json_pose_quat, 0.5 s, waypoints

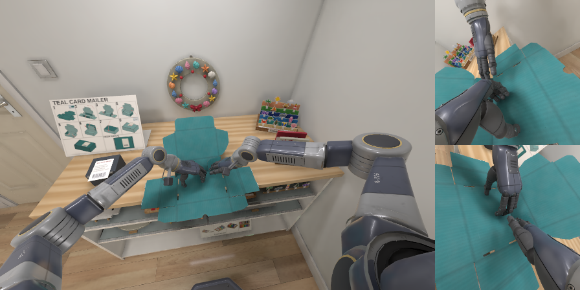R 504 -122 857, -15 -12 -98, 76 62 -20, 29, tips 55 104 74, 27 144 97, 5 153 101, -18 145 97, -40 123 85. L 527 33 838, 0 -2 -100, -20 98 -2, 66, tips 15 -6 124, 21 -87 125, 4 -87 125, -13 -88 122, -27 -86 110. Base. Camera 113 -14 1428, 74 -11 -67, -15 -99 0
{"right": {"position": [0.504, -0.122, 0.857], "rotation": [0.042, -0.428, -0.898, 0.089], "gripper": 0.029, "thumb": [0.055, 0.104, 0.074], "index": [0.027, 0.144, 0.097], "middle": [0.005, 0.153, 0.101], "ring": [-0.018, 0.145, 0.097], "little": [-0.040, 0.123, 0.085]}, "left": {"position": [0.527, 0.033, 0.838], "rotation": [0.001, -0.099, 0.995, -0.010], "gripper": 0.066, "thumb": [0.015, -0.006, 0.124], "index": [0.021, -0.087, 0.125], "middle": [0.004, -0.087, 0.125], "ring": [-0.013, -0.088, 0.122], "little": [-0.027, -0.086, 0.110]}, "base": [0.000, 0.000, 0.000]}

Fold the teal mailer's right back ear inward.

{"right": {"position": [0.492, -0.146, 0.891], "rotation": [0.027, -0.394, -0.917, 0.061], "thumb": [0.055, 0.104, 0.075], "index": [0.027, 0.143, 0.097], "middle": [0.004, 0.152, 0.103], "ring": [-0.018, 0.145, 0.098], "little": [-0.040, 0.124, 0.084]}, "left": {"position": [0.527, 0.034, 0.826], "rotation": [0.001, -0.097, 0.995, -0.020], "gripper": 0.062, "thumb": [0.013, -0.010, 0.125], "middle": [0.004, -0.088, 0.125], "little": [-0.028, -0.089, 0.109]}}
